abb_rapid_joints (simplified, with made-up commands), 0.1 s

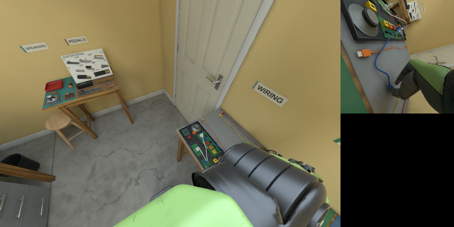R joints -31 48 35 36 13, 135 -665 32, 15 -52 -84, 96 28 0, 5, tips 15 33 125, 15 61 125, 6 44 74, -10 40 66. Torso joints 890. Base. Head -29 52. Camera 115 -37 837, 55 -30 -78, -48 -88 0
MoveAbsJ [-30.8,47.7,34.6,36.1,12.8], v10, fine, tool0;
g_MoveTo 4.8;
Set_thumb [15.1,32.8,124.6];
Set_index [15.4,61.3,125.3];
Set_middle [6.5,43.8,74.2];
Set_ring [-10.1,40.4,66.0];
Set_torso [889.6];
Set_base [0.0,0.0,0.0];
Set_head [-28.6,51.5];

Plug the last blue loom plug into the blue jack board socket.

MoveAbsJ [-30.0,47.3,34.7,35.4,12.2], v50, fine, tool0;
g_MoveTo 4.9;
Set_thumb [15.3,32.7,123.8];
Set_index [15.1,61.2,125.3];
Set_middle [6.5,43.1,74.1];
Set_ring [-10.1,40.4,66.1];
